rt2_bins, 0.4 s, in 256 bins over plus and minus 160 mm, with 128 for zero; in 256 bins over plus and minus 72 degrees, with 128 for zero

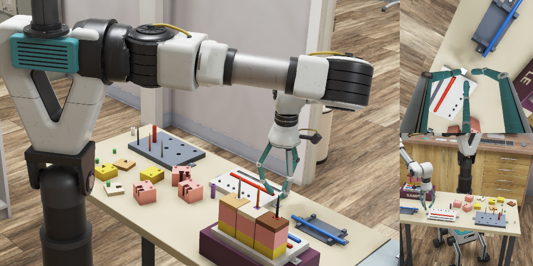R 319 -482 55, 0 0 -100, -82 57 0, 29, tips 0 -21 200, 18 10 200, -18 10 200. Base. Camera -1150 -524 902, 89 16 -42, 19 -98 3

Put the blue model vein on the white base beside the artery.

0 74 73 128 128 128 128 210 128 128 128 128 128 128 128 128 128 128 128 128
